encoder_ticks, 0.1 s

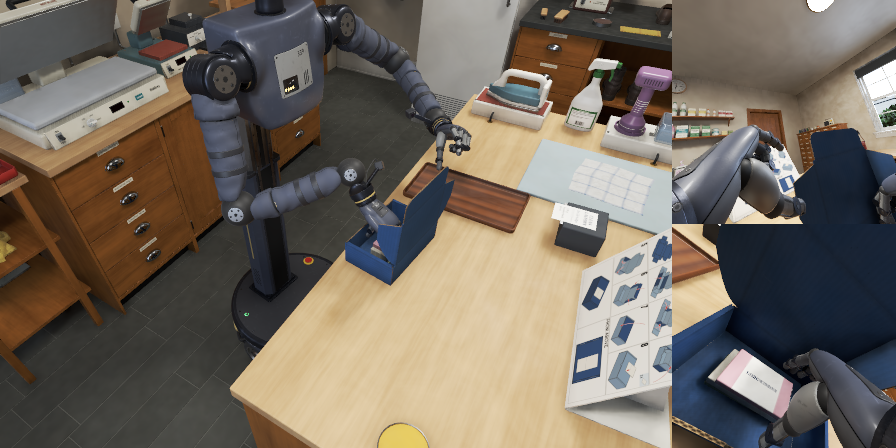R joints 13 13 -40 110 -7 -83 42, 480 -64 935, 2 0 -100, 100 0 2, 95, tips 15 -8 124, 21 102 125, 4 102 125, -12 102 122, -28 100 105. L joints 12 57 -38 106 25 23 52, 519 167 1101, 45 -79 -42, -58 10 -81, 50, tips 15 -2 125, 15 -92 126, 6 -44 74, -10 -40 66, -21 -39 60. Torso joints 846. Base. Camera 931 -814 1799, -47 57 -68, 78 63 -1
2198,2193,1593,3300,1970,1102,2522,95,15,-8,124,21,102,125,4,102,125,-12,102,122,-28,100,105,2181,2701,1612,3251,2330,2304,2635,50,15,-2,125,15,-92,126,6,-44,74,-10,-40,66,-21,-39,60,846,0,0,2048

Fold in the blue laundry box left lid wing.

2174,2198,1589,3259,1956,1169,2538,95,15,-8,124,21,102,125,4,102,125,-12,102,122,-28,101,105,2285,2607,1532,3113,2282,2453,2681,41,15,-9,125,15,-85,126,6,-44,74,-10,-40,65,-21,-40,60,846,0,0,2048
